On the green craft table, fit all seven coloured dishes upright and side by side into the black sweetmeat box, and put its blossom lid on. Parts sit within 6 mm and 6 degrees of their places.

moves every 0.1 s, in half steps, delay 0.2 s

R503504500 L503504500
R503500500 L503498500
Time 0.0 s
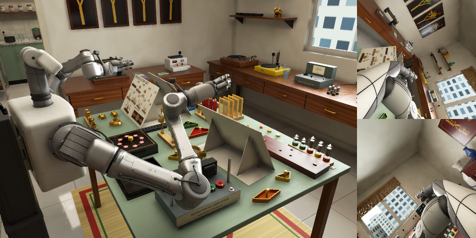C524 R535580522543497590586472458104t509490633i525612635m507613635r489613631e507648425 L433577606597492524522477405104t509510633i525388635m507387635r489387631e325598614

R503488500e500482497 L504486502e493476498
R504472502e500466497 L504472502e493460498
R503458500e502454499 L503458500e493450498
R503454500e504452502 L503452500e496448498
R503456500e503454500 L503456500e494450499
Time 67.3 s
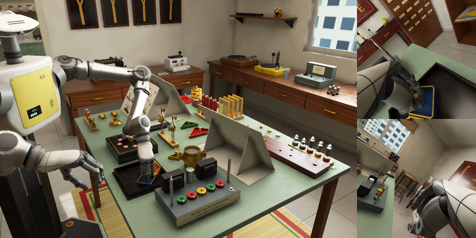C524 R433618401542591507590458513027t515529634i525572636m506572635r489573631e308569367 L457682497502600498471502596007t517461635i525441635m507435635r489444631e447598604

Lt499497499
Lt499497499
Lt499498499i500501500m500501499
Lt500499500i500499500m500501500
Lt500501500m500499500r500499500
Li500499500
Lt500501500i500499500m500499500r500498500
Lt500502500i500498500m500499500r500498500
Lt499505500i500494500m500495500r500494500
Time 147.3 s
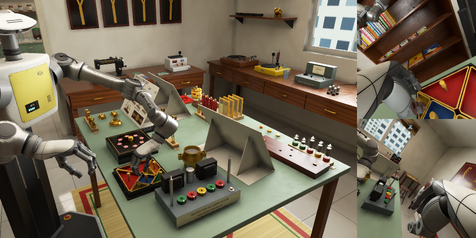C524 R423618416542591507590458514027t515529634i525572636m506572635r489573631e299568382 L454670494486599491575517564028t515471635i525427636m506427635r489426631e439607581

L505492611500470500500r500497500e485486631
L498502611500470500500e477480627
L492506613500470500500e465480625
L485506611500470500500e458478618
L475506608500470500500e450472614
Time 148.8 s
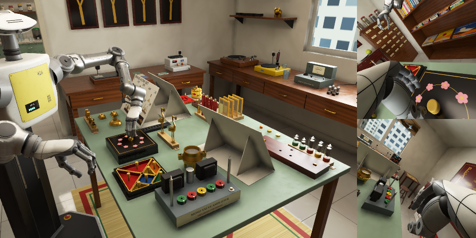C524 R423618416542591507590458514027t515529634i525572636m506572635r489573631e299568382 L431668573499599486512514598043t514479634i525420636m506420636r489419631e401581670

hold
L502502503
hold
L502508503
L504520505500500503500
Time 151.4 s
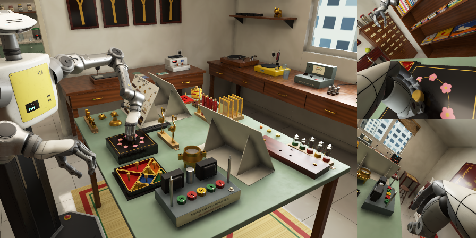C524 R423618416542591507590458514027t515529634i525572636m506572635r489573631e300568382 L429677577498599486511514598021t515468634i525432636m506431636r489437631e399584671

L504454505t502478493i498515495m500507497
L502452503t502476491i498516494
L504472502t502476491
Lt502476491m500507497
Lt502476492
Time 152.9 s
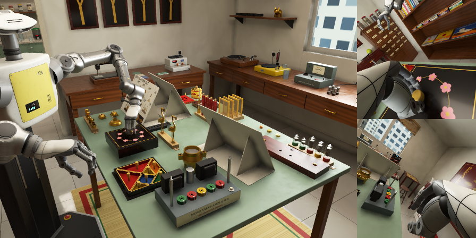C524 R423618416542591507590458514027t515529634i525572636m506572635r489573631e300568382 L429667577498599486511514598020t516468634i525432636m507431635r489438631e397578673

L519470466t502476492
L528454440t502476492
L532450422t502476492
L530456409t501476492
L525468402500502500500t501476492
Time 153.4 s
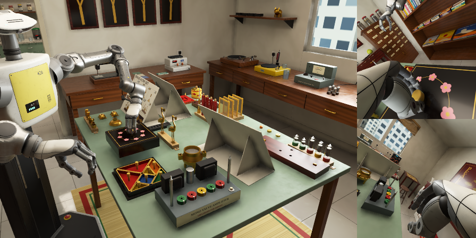C524 R423618416542591507590458514027t515529634i525572636m506572635r489573631e300568382 L432662569498599487511514598020t516468634i525432636m507431635r489438631e401579670

L520480396t501476492e571538431
L519490394t501476492e569542425
L523498396499500498500t501476492e564546418
L527504395t501476492e563546406
L537512398499502498500t501476492
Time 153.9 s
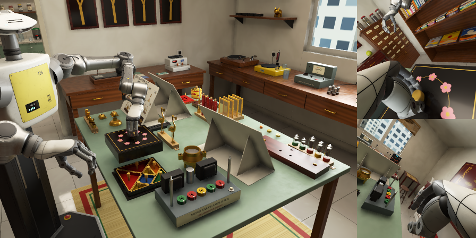C524 R423618416542591507590458514027t515529634i525572636m506572635r489573631e300568382 L438654542497599487512513598020t516468634i525432636m507431635r489438631e418588655

L543520404t501476492
L544530415t501476492
L541540430t501476492
L530546453t501476492
L518546477500500500500t501476492
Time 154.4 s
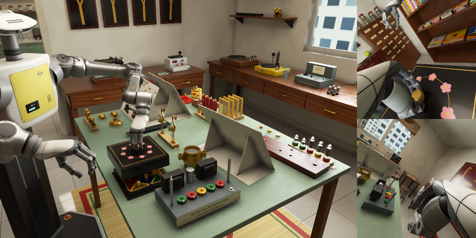C524 R423618416542591507590458514027t515529634i525572636m506572635r489573631e299568382 L446657518497599488513513598020t516468634i525432636m507431635r489438631e432599631

L509534496t501476492
L506516501t501476492
Lt501476492i498515495
Lt501476492
Lt501476492
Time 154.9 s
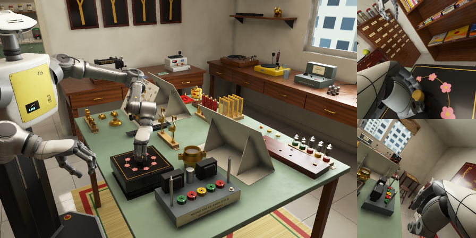C524 R423618416542591507590458514027t515529634i525572636m506572635r489573631e299568382 L451667509497599488514512598020t516468634i525432636m507431635r489438631e434605623

Lt501476492
Lt501476492
L504500502t501476492
Lt501476492
Lt501476492
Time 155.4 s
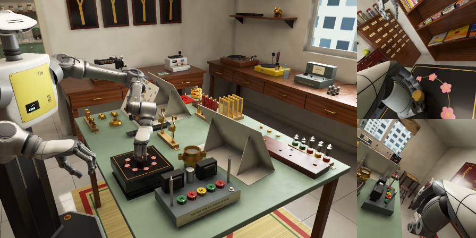C524 R423618416542591507590458514027t515529634i525572636m506572635r489573631e299568382 L451667509498599488514512598020t516468634i526432636m507431635r489438631e434605623

Lt501476492
Lt501476492
Lt501476492
L504502502t501476492
L504506502502500499500t501476492
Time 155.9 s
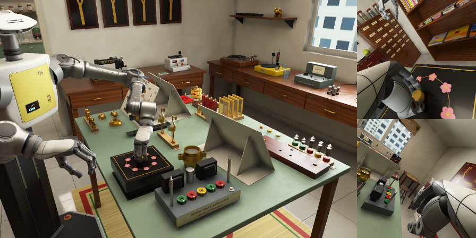C524 R423618416542591507590458514027t515529634i525572636m506572635r489573631e299568382 L452667509498599488514512598020t516468634i526432636m507431635r489438631e434605622

L504512502t501476492
L503516500t501476492
L503520500t501476492
L501520502t501476492
L502518503t501476492
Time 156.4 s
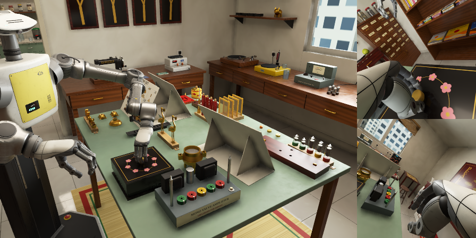C524 R423618416542591507590458514027t515529634i525572636m506572635r489573631e299568382 L452669509498599489514512598020t516468634i526432636m507431635r489438631e434606622

L504518502t501476492
L504518502t501476492
L503514500t501476492
Lt501476492
L501504502t501476492m499507497
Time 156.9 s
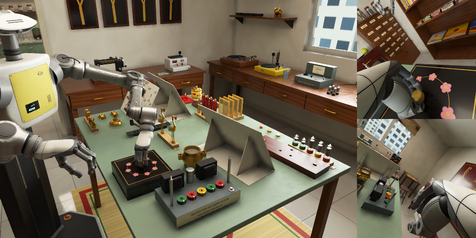C524 R423618416542591507590458514027t515529634i525572636m506572635r489573631e299568382 L452674509498599489514512598020t516468634i526432636m507431635r489438631e433609621

Lt501476492
Lt501476492
L504506502t500484495i499510497m500505498
Lt500496499i500502499m500501499
Lt500501500i500499500m500499500
Lr500499500
Lt500501500i499499500m500499500r500498500
Lt500501500
Lt499504500i500497500m501496500r500496500
Lt499508500i500492499m501493500r500490500
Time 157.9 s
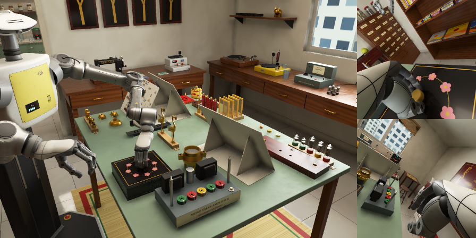C524 R423618416542591507590458514027t515529634i525572636m506572635r489573631e299568382 L452675509498599489514512598024t515469634i526430636m506430635r489437631e433609621

Lt498510500i500491499m500492500r500487500
Li499495500m500496500r500489500
Lt499507500
hold
L502496503t499507500i500498500m500498500r500497500
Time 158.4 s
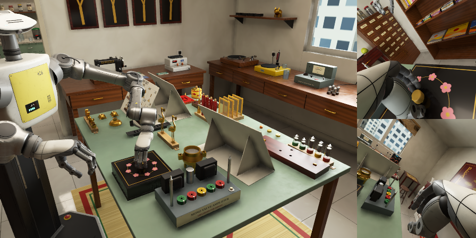C524 R423618416542591507590458514027t515529634i525572636m506572635r489573631e299568382 L452675508498599489514512598039t514476634i525421635m506422635r489423631e433609621

L502474503t499508500i500497500m500496500r500495500
L500448503t500503500m500497500r500496500
L493428508t500501500i500495500m500495500r500495500e512456509
L485418513t500503500i500493500m500493500r500493500e510446517
L478414521t499506500i500490500m500490500r500490500e505450521
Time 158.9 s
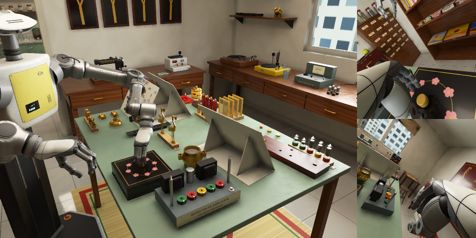C524 R423618416542591507590458514027t515529634i525572636m506572635r489573631e299568382 L451667509498599488514512598049t513484634i525419636m507419635r489418631e433606622

L475420523t498509500i500489500m500489500r500489500e501456524
L476432525t498511500i500489500m500489500r500489500e499460523
L479444523m500492500e499466518
L483456517e500474510
L488470514e501480504
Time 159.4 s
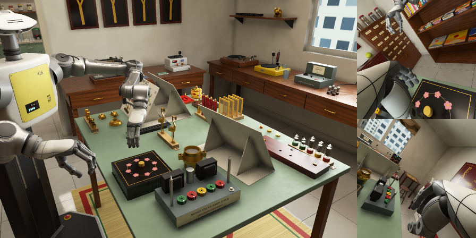C524 R423618416542591507590458514027t515529634i525572636m506572635r489573631e299568382 L445647514499599488513512598071t512492634i525405636m507406635r489405632e434593630

L496486508e503488498
hold
hold
hold
hold
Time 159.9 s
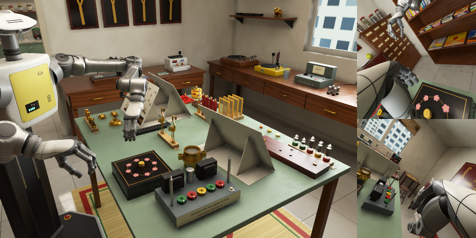C524 R423618416542591507590458514027t515529634i525572636m506572635r489573631e299568382 L442640516498599489514512598079t511497634i525402636m507401635r489401632e433589634

hold
hold
hold
hold
hold
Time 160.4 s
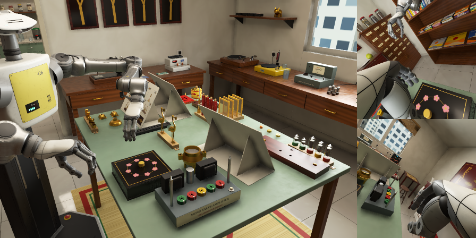C524 R423618416542591507590458514027t515529634i525572636m506572635r489573631e299568382 L442640516498599489514512598079t511497634i525402636m507401635r489401632e433589634

hold
hold
hold
hold
hold
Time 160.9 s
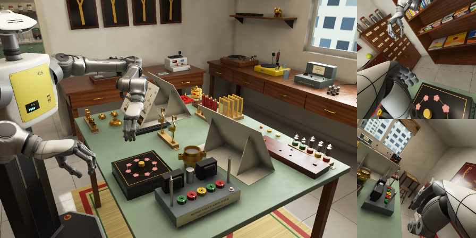C524 R423618416542591507590458514027t515529634i525572636m506572635r489573631e299568382 L442640516498599489514512598079t511497634i525402636m507401635r489401632e433589634

done
